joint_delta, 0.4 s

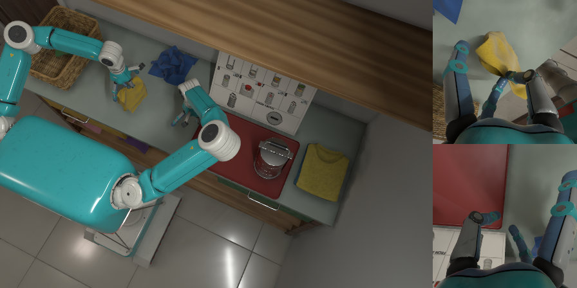R joints 122 67 -124 113 114 -60 3, 429 -274 134, 0 -1 -100, 65 76 0, 24, tips 0 -19 123, 96 0 108, 0 19 123, -96 0 108. L joints 109 35 -88 94 -70 79 -19, 430 37 164, 0 0 -100, -12 -99 0, 0, tips 0 10 121, 75 0 122, 0 -3 122, -76 0 122. Torso joints 381. Base. Camera -44 -583 1330, 31 14 -94, 40 -92 0

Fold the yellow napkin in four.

R500500500500500500500499i500500500m500500500r500500500 L505502505497506508497500t500477483i500500500m500532469r499500500
